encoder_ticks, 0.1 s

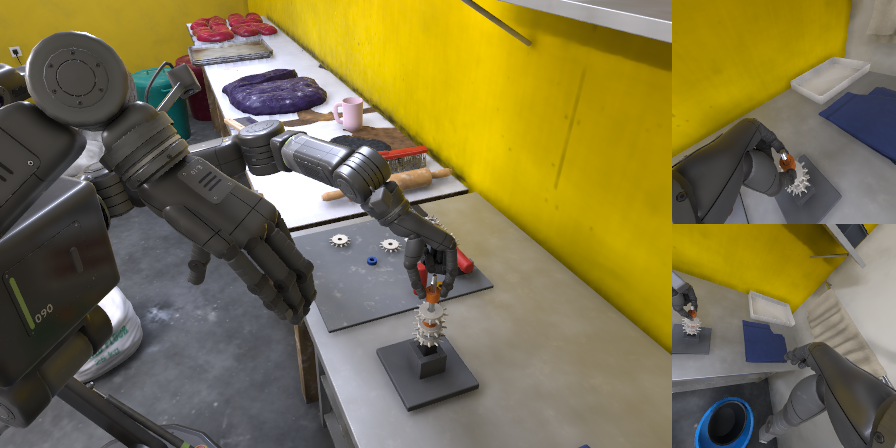R joints 131 24 -80 68 -95 98 -136, 550 -132 425, 0 0 -100, 100 0 0, 96, tips 15 -12 123, 21 106 124, 4 106 125, -13 107 122, -28 104 102. L joints 106 31 -88 68 72 -63 68, 705 164 199, 15 -35 -93, -94 -33 -2, 9, tips 15 -29 124, 15 -63 126, 7 -44 66, -10 -41 59, -22 -40 54. Torso joints 240. Base. Camera 750 -445 731, -27 79 -55, 95 30 -4
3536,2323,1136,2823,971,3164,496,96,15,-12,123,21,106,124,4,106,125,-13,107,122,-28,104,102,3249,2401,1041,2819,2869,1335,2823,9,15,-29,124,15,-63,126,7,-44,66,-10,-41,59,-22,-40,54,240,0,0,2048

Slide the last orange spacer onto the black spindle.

3536,2324,1136,2823,971,3163,496,96,15,-12,123,21,106,124,4,106,125,-13,107,122,-28,104,102,3226,2408,1037,2835,2849,1353,2840,0,16,-37,123,16,-56,124,7,-44,67,-10,-42,59,-21,-41,54,240,0,0,2048
